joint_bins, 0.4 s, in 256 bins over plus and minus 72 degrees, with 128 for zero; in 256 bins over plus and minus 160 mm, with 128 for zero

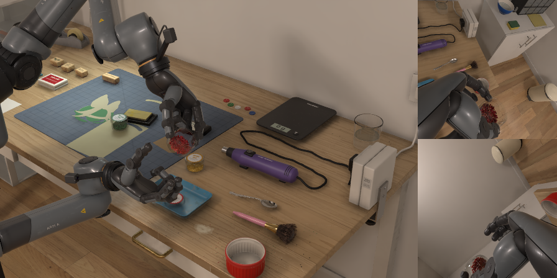R joints 49 -4 -71 70 -64 -69 -94, 559 218 1042, 58 25 78, 81 -4 -59, 70, tips 17 3 124, 28 90 125, 6 90 124, -13 40 67. L joints -9 129 20 124 104 -47 149, 578 264 1100, 54 -64 -55, -24 -74 62, 25, tips 16 -20 123, 26 -77 125, 6 -45 64, -14 -43 57. Torso joints 579. Camera 1287 -421 1710, -58 62 -53, 75 66 -3

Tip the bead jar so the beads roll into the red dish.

116 158 125 166 128 125 123 187 128 128 128 128 128 128 128 128 128 128 128 128 147 83 117 136 102 99 92 25 128 128 128 128 128 128 128 128 128 128 128 128 128
